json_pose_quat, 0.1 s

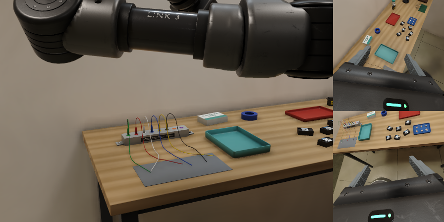R 413 -40 236, 34 68 -65, 86 -51 -7, 110. L 336 504 330, 75 -22 -63, -39 -91 -15, 96. Camera -477 211 391, 85 45 -28, 46 -89 -2
{"right": {"position": [0.413, -0.040, 0.236], "rotation": [0.236, -0.796, -0.438, -0.346], "gripper": 0.110}, "left": {"position": [0.336, 0.504, 0.330], "rotation": [0.020, 0.877, -0.213, 0.430], "gripper": 0.096}}

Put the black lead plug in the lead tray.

{"left": {"position": [0.343, 0.519, 0.310], "rotation": [0.003, 0.894, -0.151, 0.422], "gripper": 0.086}}
